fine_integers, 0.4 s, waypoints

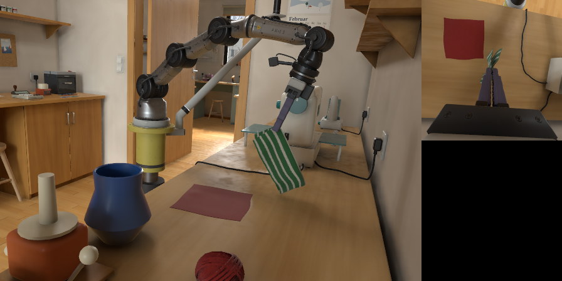R 470 240 198, -28 -19 -94, -72 69 8, 3. Camera 1186 -254 341, -90 38 -22, 38 92 6
46990,23992,19778,11166,-25621,916,266

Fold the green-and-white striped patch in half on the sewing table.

41603,30344,22158,9497,-26080,1468,409
